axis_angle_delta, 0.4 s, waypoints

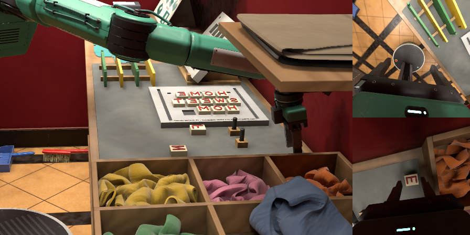R 493 -845 60, 17 -11 -98, -52 -85 1, 52. L 358 83 285, 0 0 -100, 17 -99 0, 110. Base. Camera -551 -1678 636, 58 73 -37, 79 -61 4

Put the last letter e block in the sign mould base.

right position: 0.0 0.1 -2.6; rotation: 0.70 -0.72 -0.03 0.5
left position: 0.0 0.0 0.0
base: 0.0 0.0 0.0
